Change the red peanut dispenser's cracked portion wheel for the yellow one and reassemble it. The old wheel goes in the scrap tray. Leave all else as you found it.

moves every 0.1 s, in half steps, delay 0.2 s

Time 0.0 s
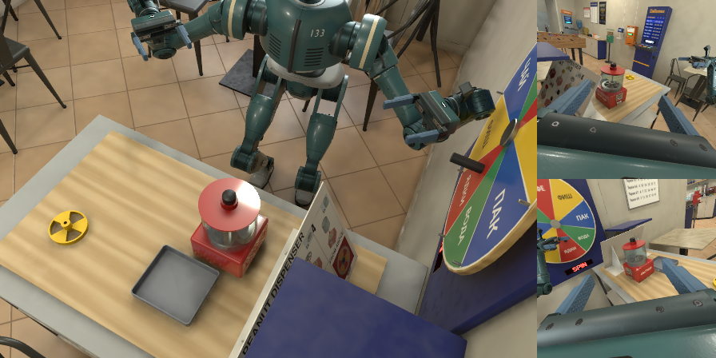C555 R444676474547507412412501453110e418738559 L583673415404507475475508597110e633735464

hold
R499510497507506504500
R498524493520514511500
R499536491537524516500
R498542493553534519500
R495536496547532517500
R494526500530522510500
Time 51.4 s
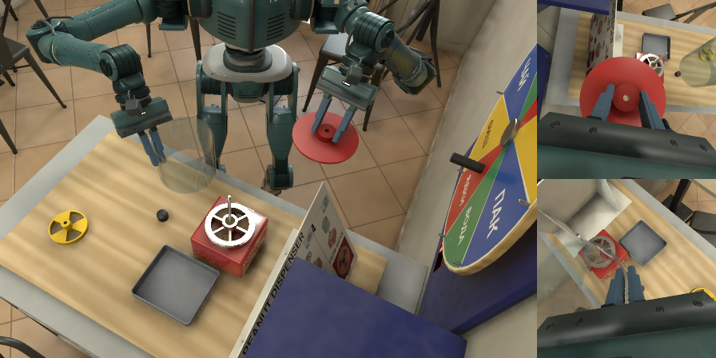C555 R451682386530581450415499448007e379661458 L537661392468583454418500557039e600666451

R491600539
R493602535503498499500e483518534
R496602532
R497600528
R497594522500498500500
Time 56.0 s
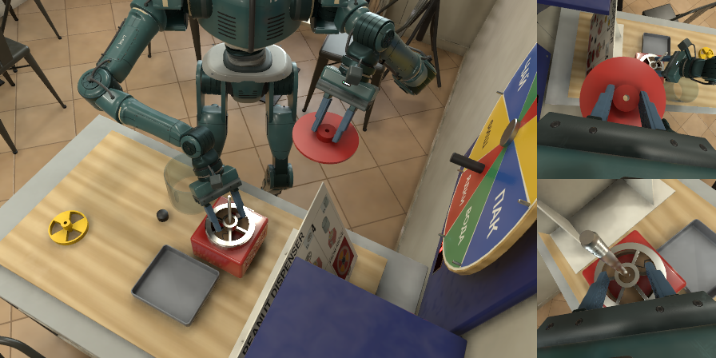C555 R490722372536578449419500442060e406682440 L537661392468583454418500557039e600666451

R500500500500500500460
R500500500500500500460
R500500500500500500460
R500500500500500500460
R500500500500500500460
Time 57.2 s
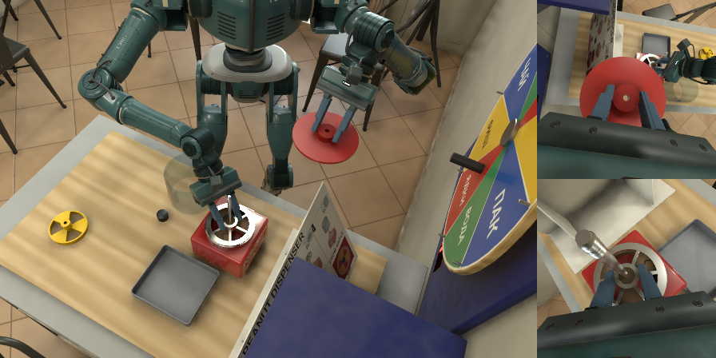C555 R490722372536578449419500442037e406681440 L537661392468583454418500557039e600666451

R501412498
R501410498
R500408500
R500412500
R500426500
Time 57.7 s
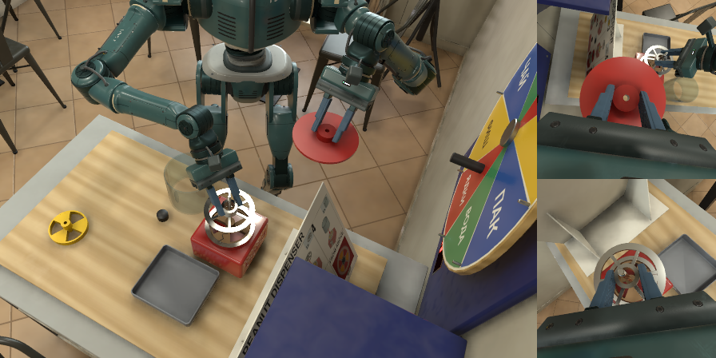C555 R490702372536578449419500442037e406672438 L537661392468583454418500557039e600666451

R494442500
R469456498500506500500
R439464499500510500500
R412472499500514500500
R394486501500518500500
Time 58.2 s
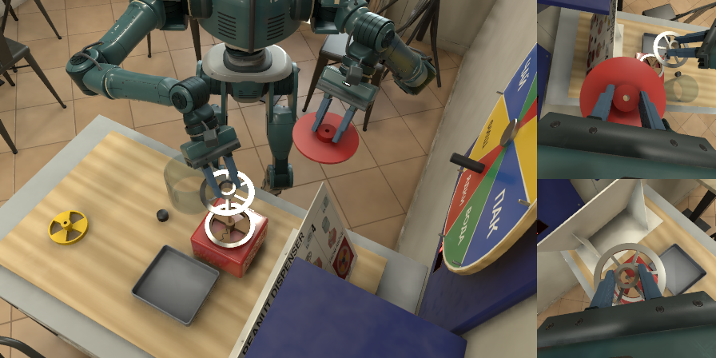C555 R487685372536578448418500443037e406664436 L537661392468583454418500557039e600666451

R389508500500520500500
R391530500500518500500
R401552501500516500500
R411570503500516500500e447516552
R422584502500514500500
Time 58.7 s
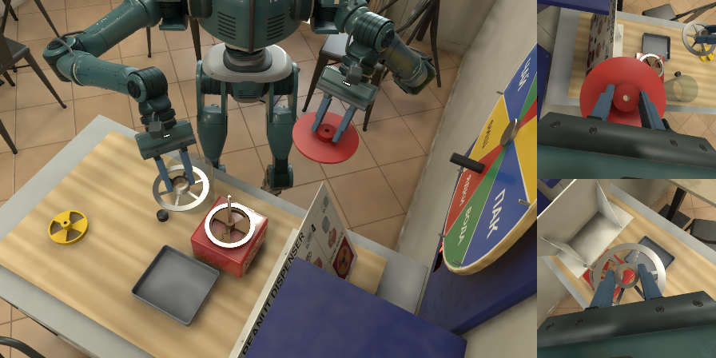C555 R461684372528577443410500456037e389664447 L537661392468583454418500557039e600666451

R428590502499512502500
R434594502500512500500
R439596501500512500500
R442598502500510500500
R447600502500508500500
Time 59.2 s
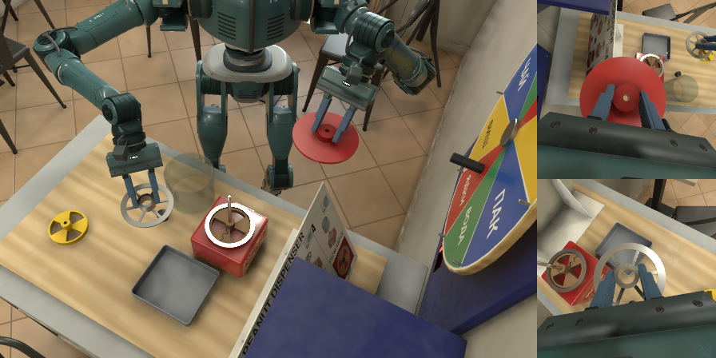C555 R440705372520577440405500468037e378670460 L537661392468583454418500557039e600666451

R451602503500508500500
R457604503499508502500
R466604502499506502500
R476598503500504500500e508524502
R485578501
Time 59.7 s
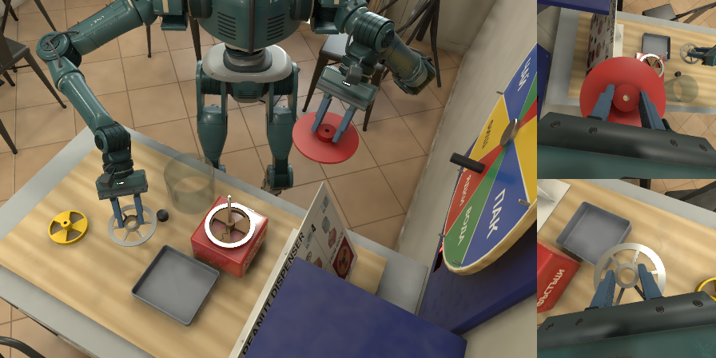C555 R427732372515577439403500476037e376678467 L537661392468583454418500557039e600666451

R493556502
R499540502
R500526500
R499514502
hold
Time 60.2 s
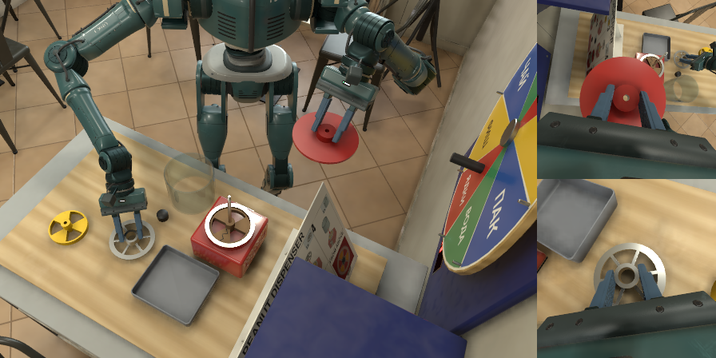C555 R423751373514577438403500478037e378684466 L537661392468583454418500557039e600666451

hold
R499504502
R500500500502500501514
hold
hold
R500498500
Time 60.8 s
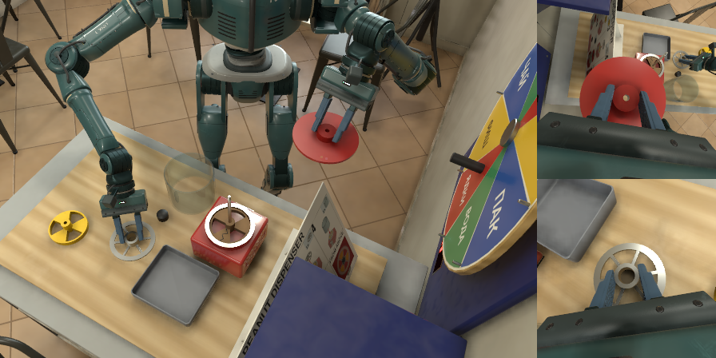C555 R423752372514577438403500477037e378684466 L537661392468583454418500557039e600666451

R499494502
R496478511
R495458522500500500494
R498444527
R506438527
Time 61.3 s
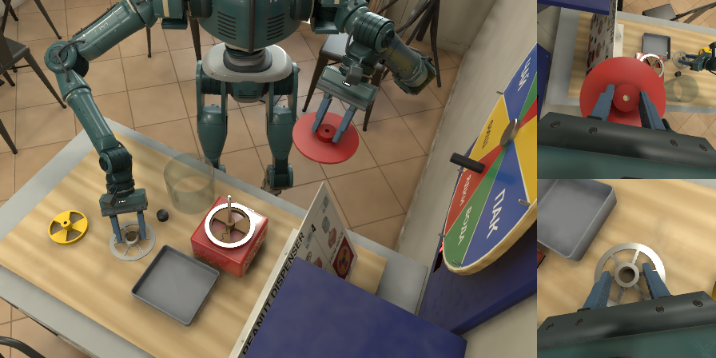C555 R423750373514578439403500477051e377683467 L537661392468583454418500557039e600666451

R531432523500496500500
R556428514500492500500
R578428506498490499500
R588434501498490499500
R595442499500490500500e531498451
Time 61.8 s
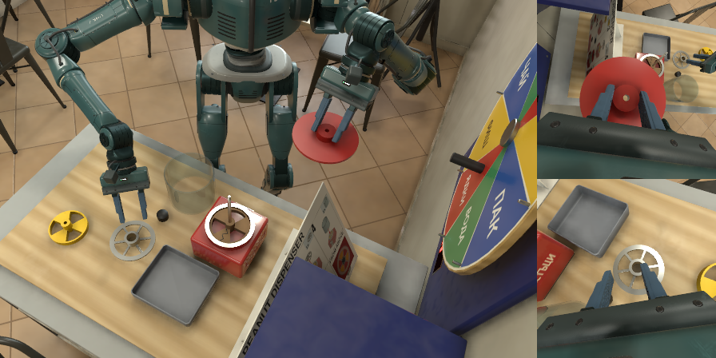C555 R429734380516578439403500475045e373677470 L537661392468583454418500557039e600666451

R598446496500488500500e537496445
R602452497500488500500
R604460498501488498500
R606466499499488497500
R606472499498488499500
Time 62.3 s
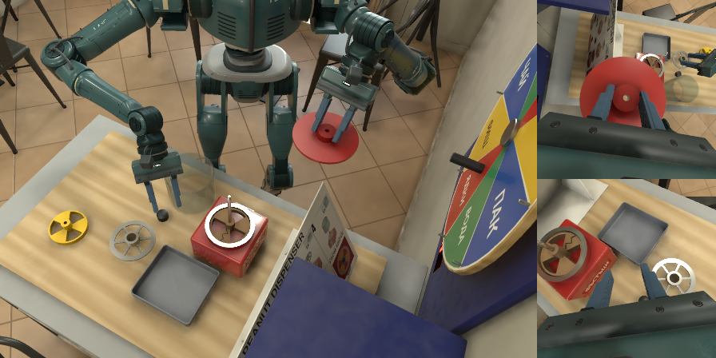C555 R453718380522577440406499465045e382677458 L537661392468583454418500557039e600666451

R604480496500488500500
R598488496500488500500
R575500495500490500500e551500466
R549508493498494499500
R521506494
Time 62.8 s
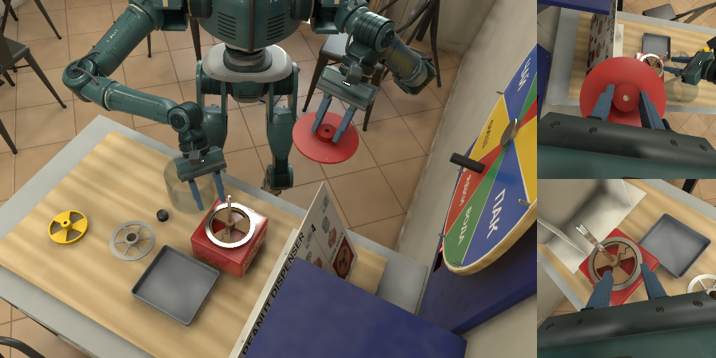C555 R481712379528577443411500455045e399679444 L537661392468583454418500557039e600666451

R507504498
R500500500
hold
R500502500
R503518490
R506536481
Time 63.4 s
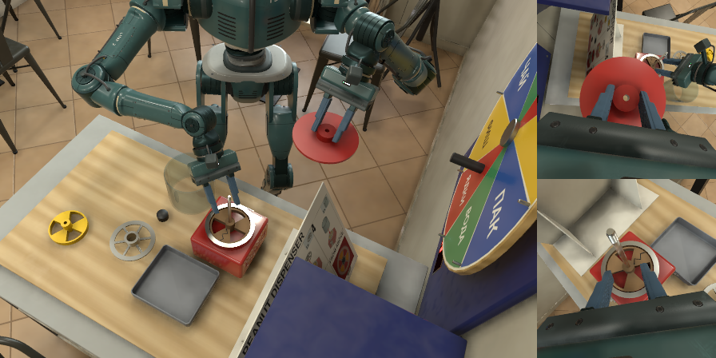C555 R487713378530576443412500453045e403680441 L537661392468583454418500557039e600666451

R509544480
R509540480
R509534484
R506526489
R504512495
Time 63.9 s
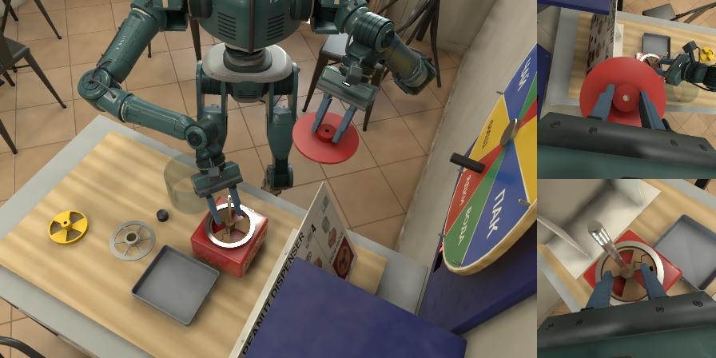C555 R489721373530576443412500453045e406683441 L537661392468583454418500557039e600666451

R501504498
hold
R500500500500500500460
R500500500500500500460
R500500500500500500460
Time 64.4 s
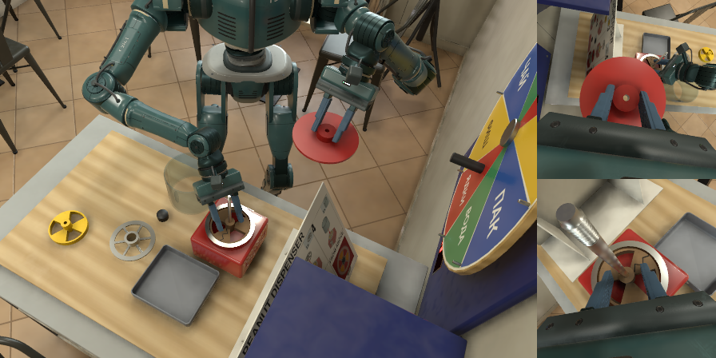C555 R490725372530576443412500453045e408685441 L537661392468583454418500557039e600666451

R500498500500500500465
hold
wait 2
R500500500
hold
hold
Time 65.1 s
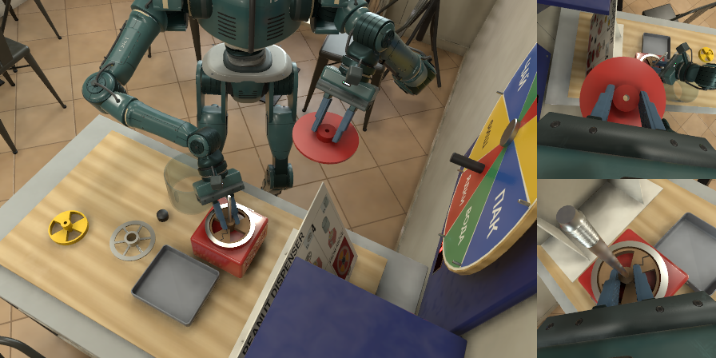C555 R490725372530576443412500453023e408685440 L537661392468583454418500557039e600666451

R500486500
R500470500
R500448500
R500434500
R500420500
R500412500
R501410498
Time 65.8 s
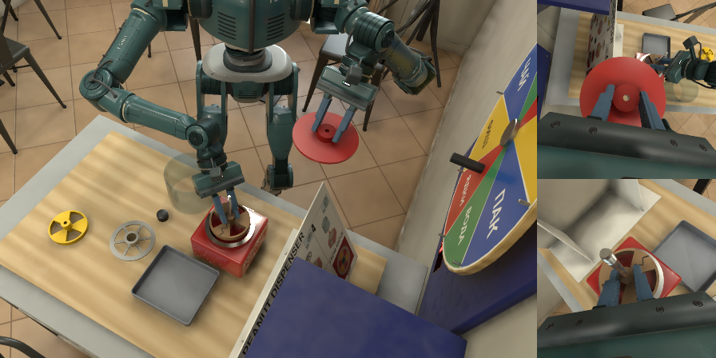C555 R490715372530576443412500453023e408681439 L537661392468583454418500557039e600666451

R500416500e504454487
R500434500
R500454500
R501478498
hold
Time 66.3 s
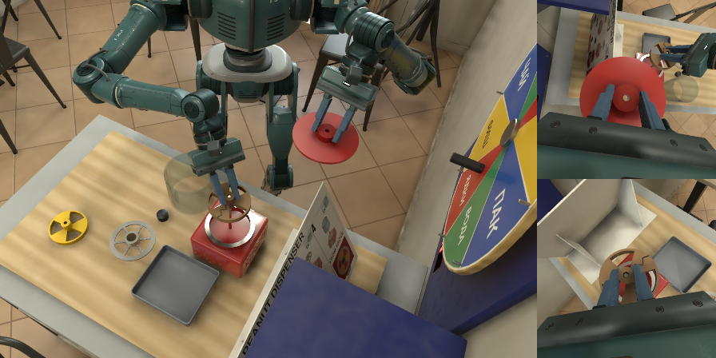C555 R490694372530576443412499453023e408670436 L537661392468583454418500557039e600666451

R500498500
hold
R500494500
R498472499
R497448497
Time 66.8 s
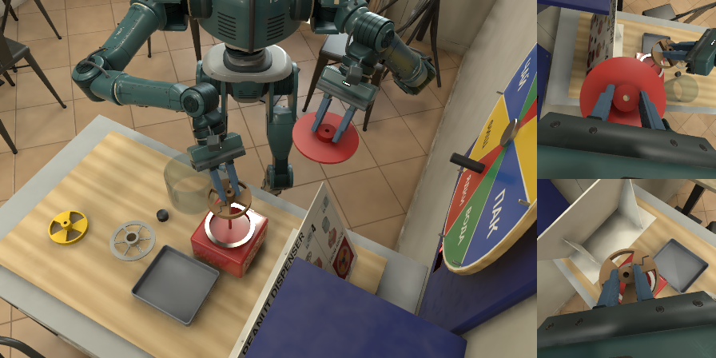C555 R490691372530576443412500453023e409669436 L537661392468583454418500557039e600666451

R490440491500498500500
R479448481500494500500
R455468462500488500500
R435494447500484500500
R427528440500482500500
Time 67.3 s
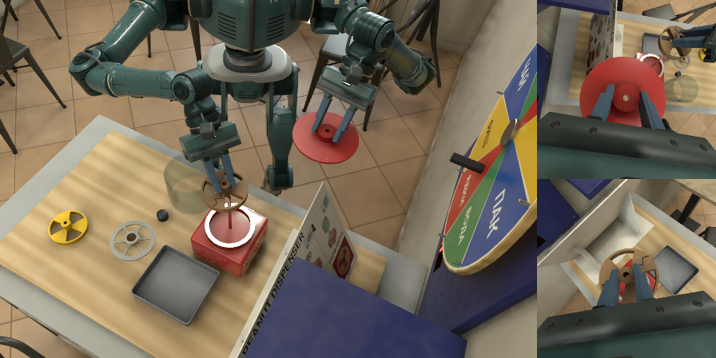C555 R487678369532576444413500450023e409664435 L537661392468583454418500557039e600666451

R428554443500482500500
R437576448500482500500
R445588455498484499500
R452598461498488499500
R454600466500490500500
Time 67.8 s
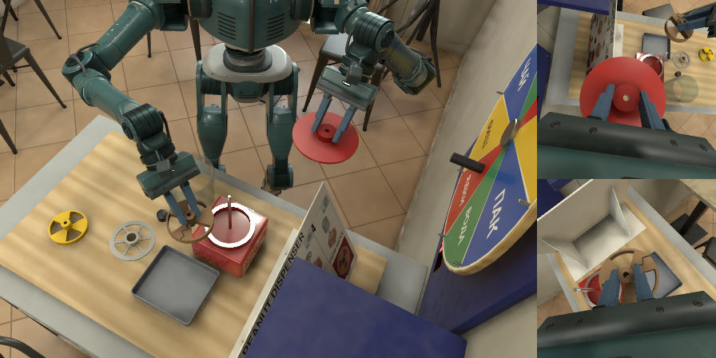C555 R469690354541577450423500437023e403668438 L537661392468583454418500557039e600666451

R462604473500490500500
R469608477499492502500
R476612482499494502500
R483612488500496500500
R488612492
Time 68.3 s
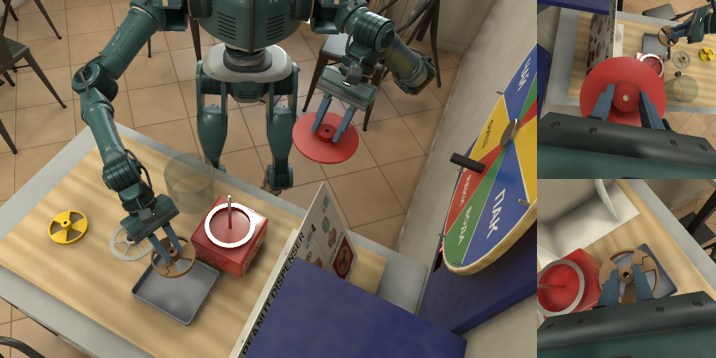C555 R459718346545577454429500430023e404679440 L537661392468583454418500557039e600666451

R491604495500498500500
R496584499
R497562501
R500542500
R500528500
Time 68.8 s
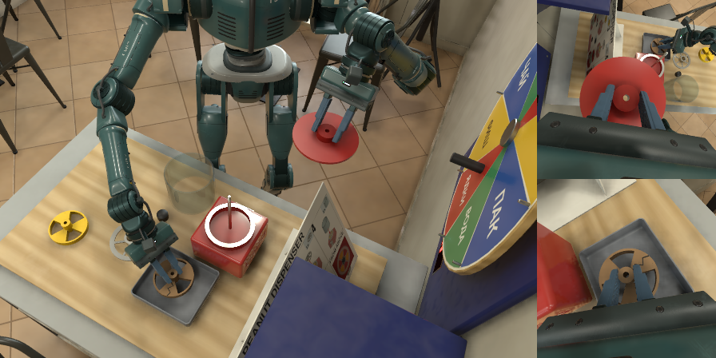C555 R456744344546576455430500428023e412689441 L537661392468583454418500557039e600666451

R502514501
hold
hold
R499504502
R499500502502500501514
hold
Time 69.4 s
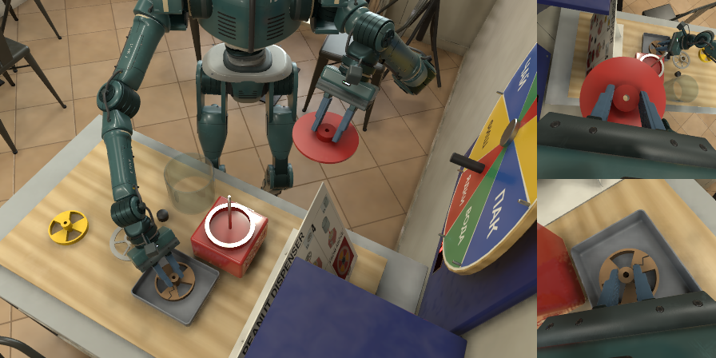C555 R456748344546576454430500429023e415691441 L537661392468583454418500557039e600666451

hold
hold
R497494501
R491478510
R482460515500500500508
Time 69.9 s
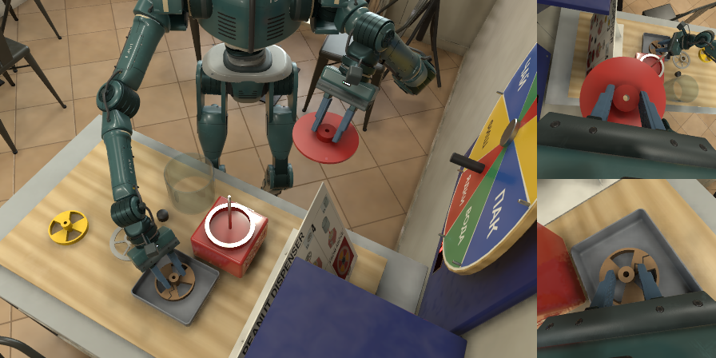C555 R456748344546577455430500429037e415691441 L537661392468583454418500557039e600666451

R477456520
R470460520
R452474526500502500500
R430482534500504500500
R410490544500506500500
